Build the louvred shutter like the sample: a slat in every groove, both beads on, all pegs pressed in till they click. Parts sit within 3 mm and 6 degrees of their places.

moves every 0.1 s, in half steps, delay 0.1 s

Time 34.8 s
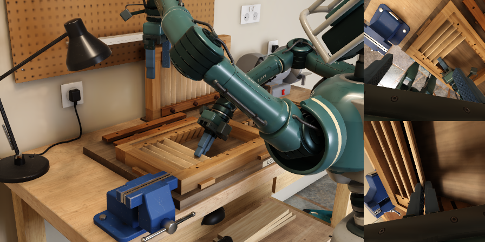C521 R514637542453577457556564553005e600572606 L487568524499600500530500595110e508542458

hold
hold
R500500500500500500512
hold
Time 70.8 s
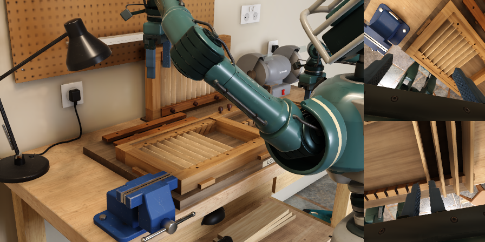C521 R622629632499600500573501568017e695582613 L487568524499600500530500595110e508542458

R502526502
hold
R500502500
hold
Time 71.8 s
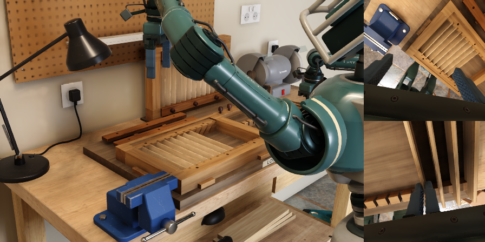C521 R623635632500600501573499568005e696584612 L487568524499600500530500595110e508542458

hold
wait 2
R500472500
R496444497
R482430487497500504500
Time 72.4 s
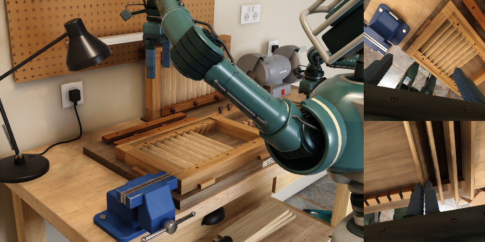C521 R623631632500600501573499568005e696583612 L487568524499600500530500595110e508542458

R464434471492500509500e481464507
R439460453489500514500e472464511
R418488437487502518500
R409504429484502520500
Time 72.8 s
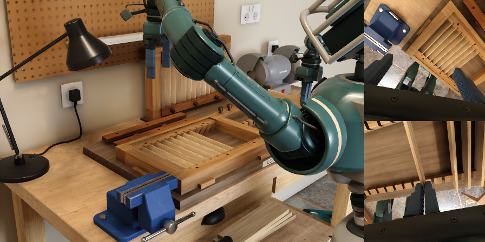C521 R613620624492600495573509568005e692577614 L487568524499600500530500595110e508542458

R409506427482500521500
R409504427482500521500e454476516
R409502427484502522500
R409502429484502522500
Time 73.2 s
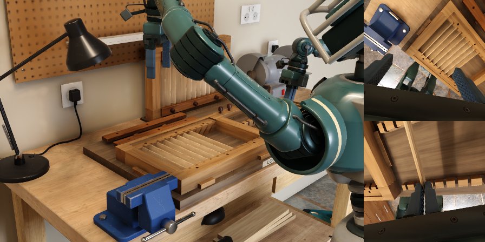C521 R593621609478596483571528565005e682572618 L487568524499600500530500595110e508542458

R409504429484500522500
R407504429484500522500e436488515
R407502427484502524500e433490513
R409502429484502522500e431492510
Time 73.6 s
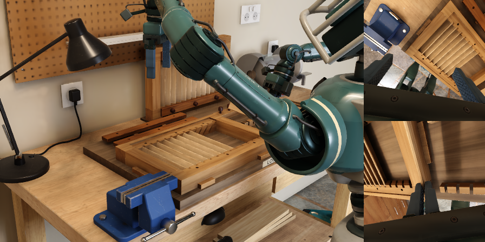C521 R572621593463589472565546561005e668568622 L487568524499600500530500595110e508542458

R410504432484500522500e429500510
R414510434486500520500e426504507
R423516442489502516500e428506504
R442526457492502511500e439506500
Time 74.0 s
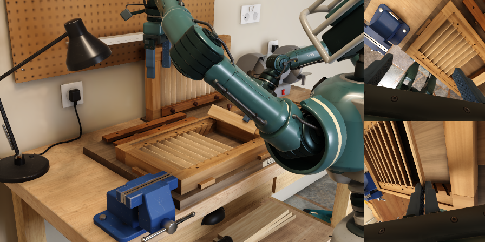C521 R553623578451579464558561555005e652567624 L487568524499600500530500595110e508542458

R462532471
R482522487
hold
hold
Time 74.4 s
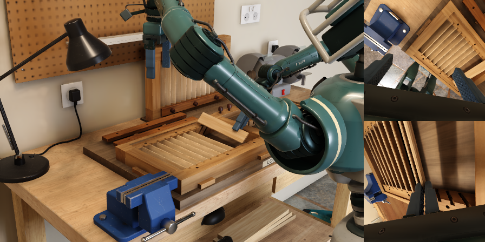C521 R546628573448577462556564553005e641568624 L487568524499600500530500595110e508542458

hold
R495508495
R492516490
R496514489
R499508492
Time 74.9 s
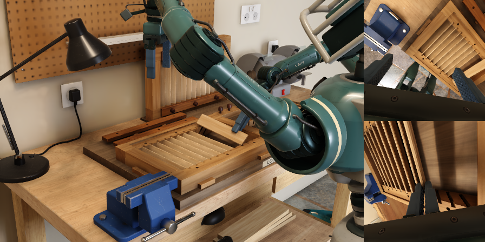C521 R545630572449577462556564553005e640569624 L487568524499600500530500595110e508542458

R503504494500498498500
R503502496499496496500
R500504498497494495500
R497508495495492495500
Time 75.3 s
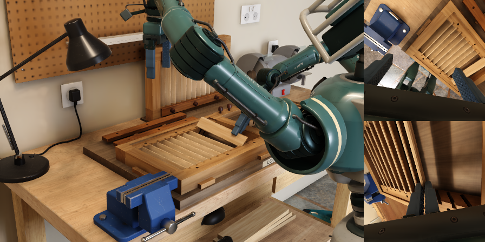C521 R545631570450577461556563553005e639569624 L487568524499600500530500595110e508542458

R490520490495494495500
R480530484
R480530484
R486524487
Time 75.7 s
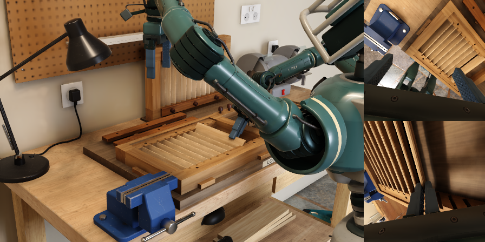C521 R543635568454577457556564553005e634573624 L487568524499600500530500595110e508542458

R493512495
R496504499
hold
hold
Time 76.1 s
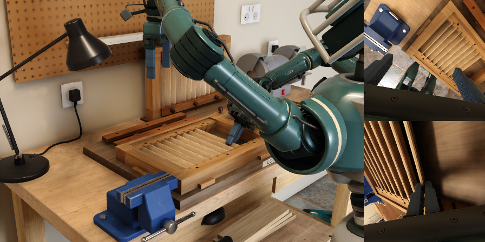C521 R540638567454577457556564553005e631574623 L487568524499600500530500595110e508542458

R500500500500500500512
hold
hold
hold
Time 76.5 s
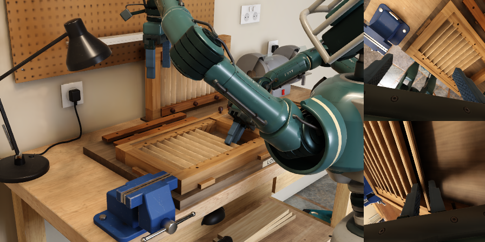C521 R540638567454577457556564553017e631574623 L487568524499600500530500595110e508542458

R504496503
R512480512
R524464525
R544460540505500497500e560480506
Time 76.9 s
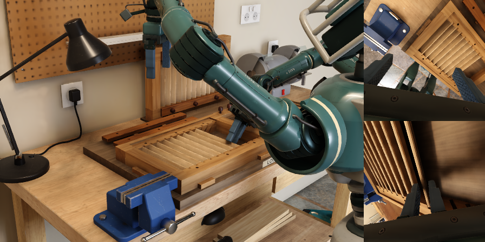C521 R542635569454577457556564553017e633574624 L487568524499600500530500595110e508542458

R562466551508500491500e572476505
R575480560510500488500e579486504
R582492565513500486500e581496502
R584496565513500484500e578498497
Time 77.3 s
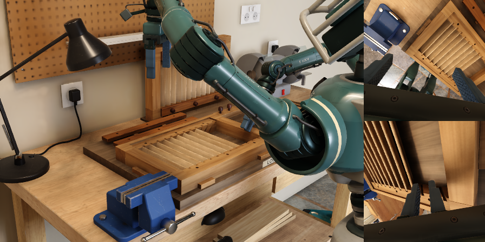C521 R557629581459583462560556557017e648570625 L487568524499600500530500595110e508542458

R584498565515500484500e574498493
R584498567515498484500e573502490
R583498569515500484500e569504488
R584498567515500484500e568508485
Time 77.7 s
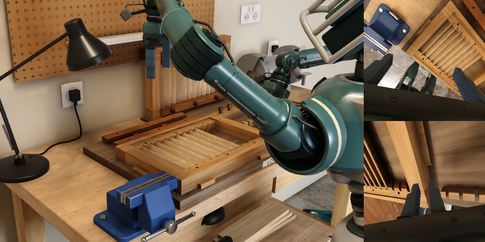C521 R575628595468590471566543562017e665570623 L487568524499600500530500595110e508542458

R586498568515500482500e564510483
R586498568515500482500
R583496569515500484500
R583496569515500484500
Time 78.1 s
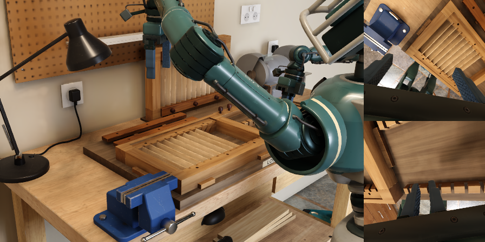C521 R594627610479596481570528565017e680573620 L487568524499600500530500595110e508542458

R585496570515500482500
R585496570515500482500
R583496571515500484500e540518479
R583496571515500484500
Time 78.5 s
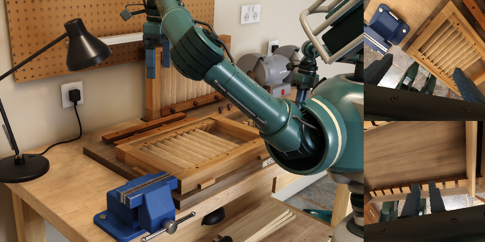C521 R613626625490599491573513568017e691579615 L487568524499600500530500595110e508542458

R580500567515500484500
R557524546512500488500
R530546526507500493500
R512548512
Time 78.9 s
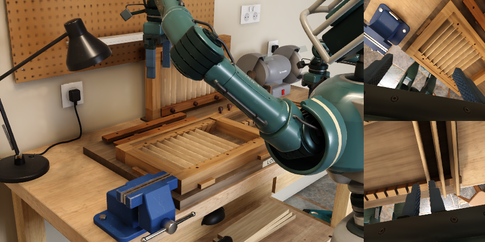C521 R627629636499600500573501568017e698584611 L487568524499600500530500595110e508542458

R503536505
R500518500
hold
hold
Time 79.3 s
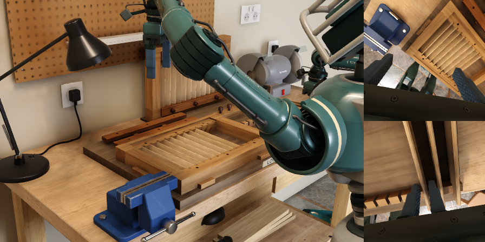C521 R628635637500600501573499568017e699586610 L487568524499600500530500595110e508542458

hold
hold
R500500500500500500483
hold
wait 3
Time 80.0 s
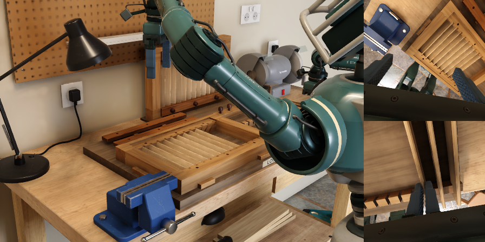C521 R628635637500600501573499568005e699586610 L487568524499600500530500595110e508542458

hold
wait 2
R500472500
R496444499
R482432487497500504500
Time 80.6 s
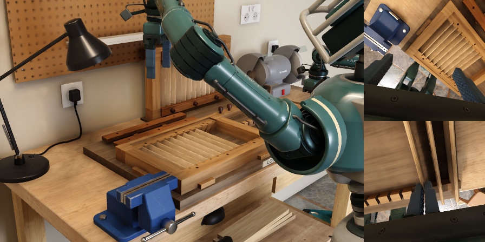C521 R628631637500600501573500568005e699586610 L487568524499600500530500595110e508542458

R462436471493500507500
R437460452489500514500e478468512
R420488435487500518500
R411502428484502520500
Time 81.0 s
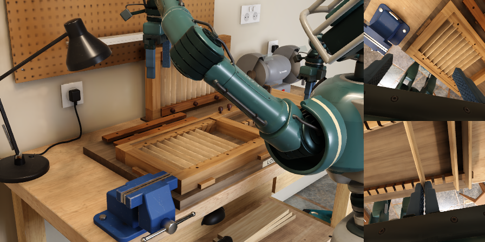C521 R618620629492600495573509568005e695580613 L487568524499600500530500595110e508542458

R409506427482502521500
R409504429482502521500e460478517
R409504429484502522500e456476517
R407502429484500522500e452478518
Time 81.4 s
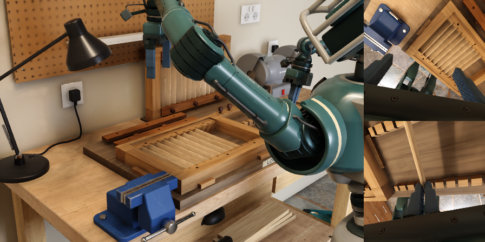C521 R598621614478596483571527565005e686575617 L487568524499600500530500595110e508542458

R407502429484500524500e446486519
R409504429484502524500e446488517
R409504427484502522500e440492518
R409502429484500522500e434494517
